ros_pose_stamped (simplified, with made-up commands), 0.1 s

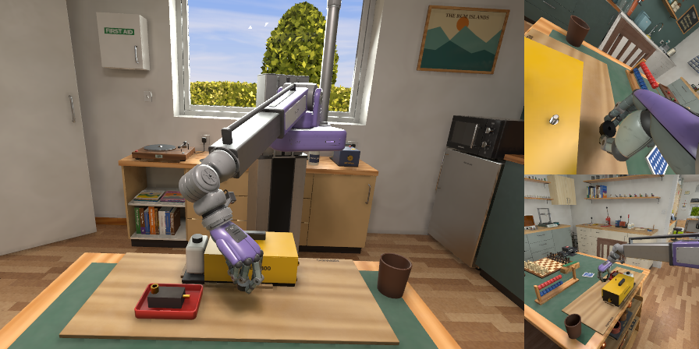R 690 -384 373, 1 0 -100, 75 66 0, 22, tips 15 28 122, 24 64 123, 6 65 123, -8 28 67, -16 30 57. Base. Camera 1175 -510 758, -92 29 -28, 29 96 5
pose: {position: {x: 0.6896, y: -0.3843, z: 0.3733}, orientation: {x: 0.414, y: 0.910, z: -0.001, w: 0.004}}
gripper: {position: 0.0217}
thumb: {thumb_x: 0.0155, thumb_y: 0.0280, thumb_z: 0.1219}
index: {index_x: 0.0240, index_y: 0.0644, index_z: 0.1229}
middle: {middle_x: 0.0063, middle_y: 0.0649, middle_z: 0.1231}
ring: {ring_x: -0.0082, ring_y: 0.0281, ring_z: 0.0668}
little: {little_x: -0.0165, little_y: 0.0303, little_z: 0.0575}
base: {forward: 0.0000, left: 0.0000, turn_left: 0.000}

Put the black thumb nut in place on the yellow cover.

pose: {position: {x: 0.6637, y: -0.3757, z: 0.4143}, orientation: {x: 0.242, y: 0.970, z: 0.001, w: -0.001}}
gripper: {position: 0.0069}
thumb: {thumb_x: 0.0165, thumb_y: 0.0450, thumb_z: 0.1159}
index: {index_x: 0.0229, index_y: 0.0564, index_z: 0.1209}
middle: {middle_x: 0.0053, middle_y: 0.0549, middle_z: 0.1191}
ring: {ring_x: -0.0082, ring_y: 0.0284, ring_z: 0.0639}
little: {little_x: -0.0163, little_y: 0.0311, little_z: 0.0572}
base: {forward: -0.0001, left: 0.0000, turn_left: 0.000}
